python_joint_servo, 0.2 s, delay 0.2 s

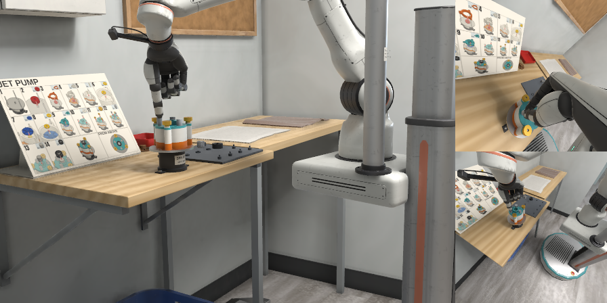R joints -62 23 83 -67 104 80, 442 436 1021, -1 1 -100, 71 -70 -2, 0, tips 21 57 177, 24 74 179, 9 61 101, -14 57 90, -30 56 81. Torso joints 462. Base. Camera -777 1357 1174, 71 -68 -18, -70 -72 -2
arm.servo_j([-1.075, 0.401, 1.452, -1.168, 1.817, 1.395])
arm.gripper.move(0.000)
arm.move_thumb(0.021, 0.057, 0.177)
arm.move_index(0.024, 0.074, 0.179)
arm.move_middle(0.009, 0.061, 0.101)
arm.move_ring(-0.014, 0.057, 0.090)
arm.move_little(-0.030, 0.056, 0.081)
torso.move(0.462)
base.move(0.000, 0.000, 0.000)

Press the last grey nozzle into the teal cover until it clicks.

arm.servo_j([-1.073, 0.405, 1.464, -1.160, 1.798, 1.411])
arm.move_thumb(0.022, 0.068, 0.174)
arm.move_index(0.025, 0.064, 0.175)
arm.move_middle(0.009, 0.062, 0.100)
arm.move_ring(-0.014, 0.058, 0.089)
arm.move_little(-0.030, 0.057, 0.079)
